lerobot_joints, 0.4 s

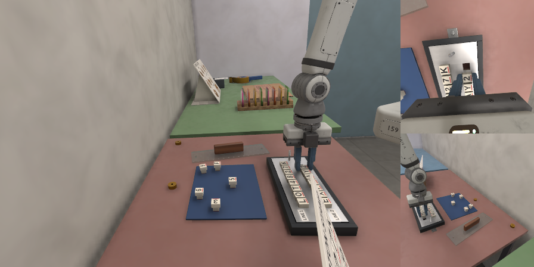R joints 11 36 128 -1 16 -75, 455 -77 41, 0 0 -100, -91 42 0, 23. Torso joints 540. Base. Camera 894 394 397, -27 -89 -37, -94 32 -9
{"j1.pos": 10.8, "j2.pos": 36.2, "j3.pos": 128.1, "j4.pos": -1.0, "j5.pos": 15.8, "j6.pos": -75.3, "grip.pos": 21, "t1.pos": 540.2, "forward.pos": 0.0, "left.pos": 0.0, "turn_left.pos": 0.0}

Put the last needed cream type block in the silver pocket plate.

{"j1.pos": 10.8, "j2.pos": 36.0, "j3.pos": 128.3, "j4.pos": -1.0, "j5.pos": 15.8, "j6.pos": -75.7, "grip.pos": 32, "t1.pos": 540.3, "forward.pos": -0.1, "left.pos": 0.0, "turn_left.pos": 0.0}
